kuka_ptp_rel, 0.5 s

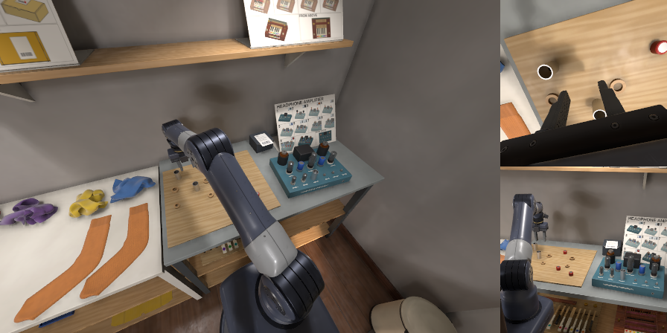R joints -17 63 40 -1 73 15, 681 191 959, 7 1 -100, 5 -100 0, 46. Torso joints 540. Base. Camera 17 124 1567, 65 -26 -72, -37 -93 0

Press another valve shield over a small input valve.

PTP_REL {A1 -3.84, A2 14.30, A3 -25.25, A4 -0.33, A5 10.64, A6 3.25}
